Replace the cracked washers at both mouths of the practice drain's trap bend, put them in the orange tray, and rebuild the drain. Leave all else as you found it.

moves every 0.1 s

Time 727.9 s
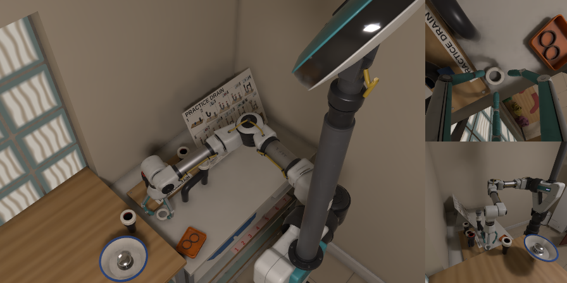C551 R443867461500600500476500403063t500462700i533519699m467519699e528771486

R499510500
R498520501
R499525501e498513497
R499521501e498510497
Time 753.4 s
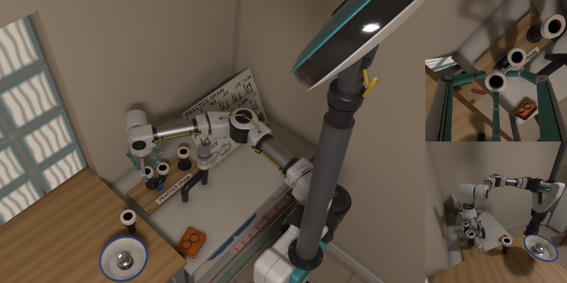C551 R428837488500600500590500457054t500467699i529517699m470517699e520759481

R500498498500510500500t500505500i496498500m504498500
R500499498500527500500t500500501i496498500m504498500e498498498
R500499498500546500500t500499500i500501500
R500499498500560500500t500515496i481491495m517489495
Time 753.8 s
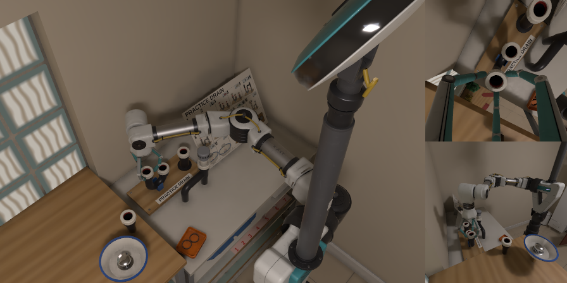C551 R428836488500600500569500428051t500467700i528516699m473517699e520759481

R500499498500566500500t500531490i463480486m535479486e498498498
R500499499500568500500t500540485i451473477m547472477
R500498498500568500500t500537486i454474478m544472478
R500498498500567500500t500535488i455475480m542472480e499498498
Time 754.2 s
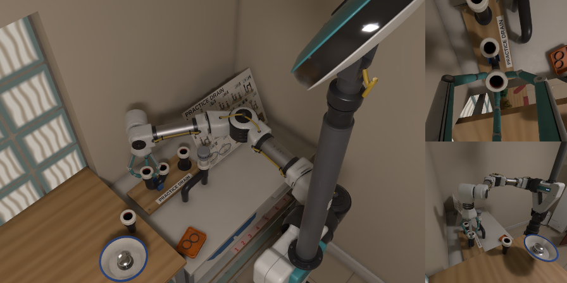C551 R428837488500600500495500400046t500471698i526515699m476517698e520758481

R500498498500567500500t500534489i456476481m541472481
R500498498501568500500e497495497
R500498497501568500500t500533489i457476481m540472481
R500498497500568500500
